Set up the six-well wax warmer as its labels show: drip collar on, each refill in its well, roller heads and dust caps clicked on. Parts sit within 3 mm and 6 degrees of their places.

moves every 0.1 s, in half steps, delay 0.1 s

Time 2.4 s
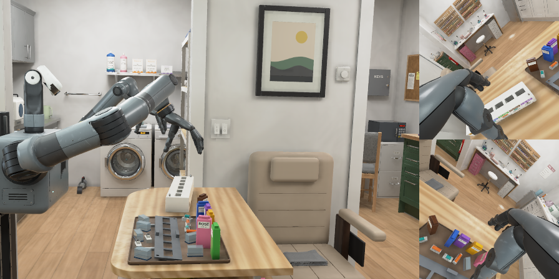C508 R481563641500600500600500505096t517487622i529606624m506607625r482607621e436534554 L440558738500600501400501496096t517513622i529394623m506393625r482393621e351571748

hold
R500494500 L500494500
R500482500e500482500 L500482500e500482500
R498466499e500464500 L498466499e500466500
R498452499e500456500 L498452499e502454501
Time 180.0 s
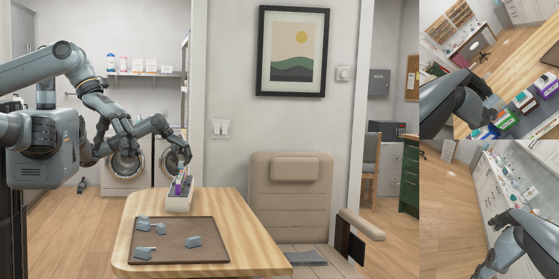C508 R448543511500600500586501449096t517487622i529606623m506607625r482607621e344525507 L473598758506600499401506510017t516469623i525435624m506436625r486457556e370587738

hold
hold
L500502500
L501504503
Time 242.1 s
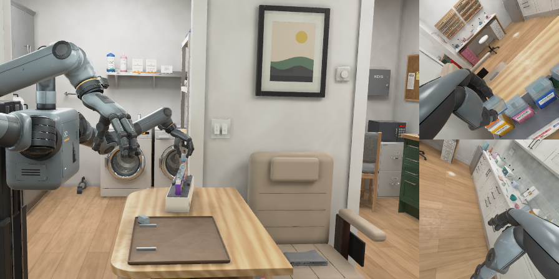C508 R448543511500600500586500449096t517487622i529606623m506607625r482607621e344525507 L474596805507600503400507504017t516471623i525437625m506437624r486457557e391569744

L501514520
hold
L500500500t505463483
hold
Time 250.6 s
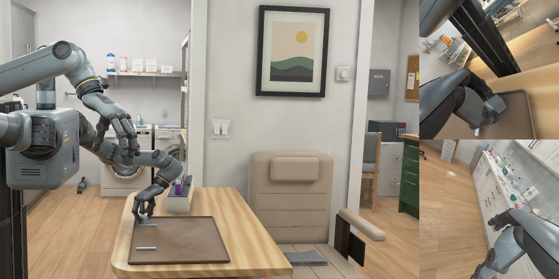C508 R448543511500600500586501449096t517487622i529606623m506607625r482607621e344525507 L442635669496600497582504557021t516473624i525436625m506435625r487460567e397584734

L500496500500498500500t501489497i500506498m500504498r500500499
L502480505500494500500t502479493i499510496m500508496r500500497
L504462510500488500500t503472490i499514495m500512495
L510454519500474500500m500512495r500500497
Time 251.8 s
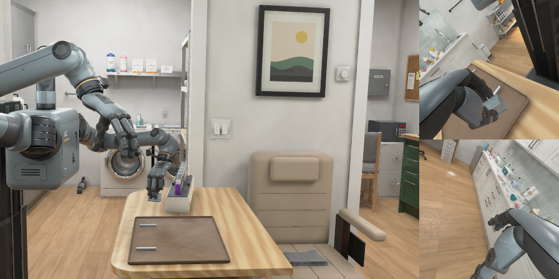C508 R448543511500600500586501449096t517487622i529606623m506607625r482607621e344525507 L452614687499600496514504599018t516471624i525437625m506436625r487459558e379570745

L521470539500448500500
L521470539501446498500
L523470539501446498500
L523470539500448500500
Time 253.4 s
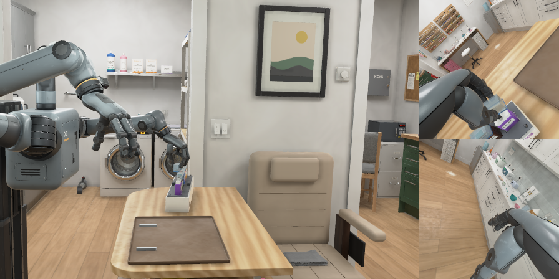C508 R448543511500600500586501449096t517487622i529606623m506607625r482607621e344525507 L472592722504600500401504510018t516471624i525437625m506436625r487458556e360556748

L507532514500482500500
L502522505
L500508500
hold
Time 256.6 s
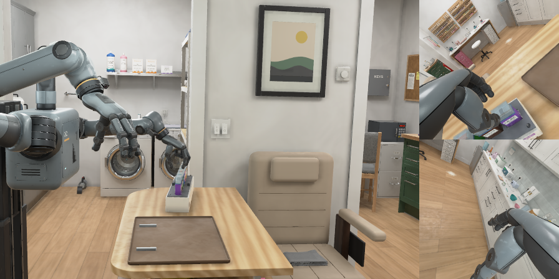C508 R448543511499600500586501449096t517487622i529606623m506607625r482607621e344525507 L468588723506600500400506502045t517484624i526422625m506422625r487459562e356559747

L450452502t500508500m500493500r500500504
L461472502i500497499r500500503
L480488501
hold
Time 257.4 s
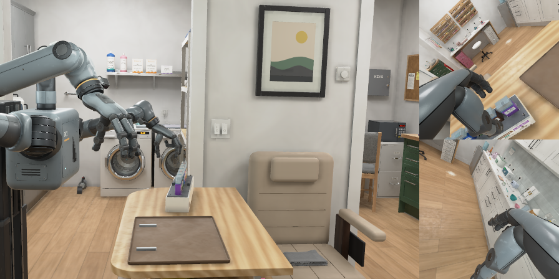C508 R448543511499600500586501449096t517487622i529606623m506607625r482607621e344525507 L460581723506600500400506502060t517492624i527415624m506415625r487460566e350563745

hold
hold
hold
hold
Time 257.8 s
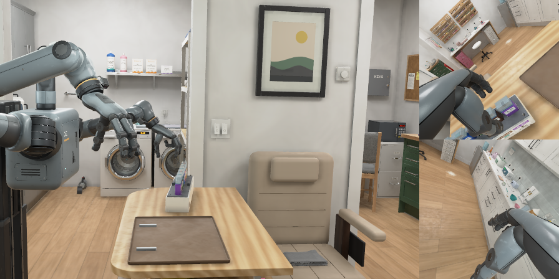C508 R448543511500600500586501449096t517487622i529606623m506607625r482607621e344525507 L460581723506600500400506502060t517492624i527415624m506415625r487460566e350563745

hold
hold
hold
hold
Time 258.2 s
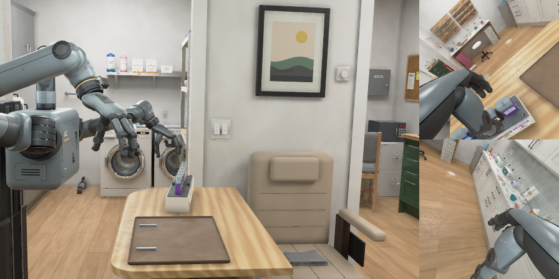C508 R448543511500600500586501449096t517487622i529606623m506607625r482607621e344525507 L460581723506600500400506502060t517492624i527415624m506415625r487460566e350563745

done
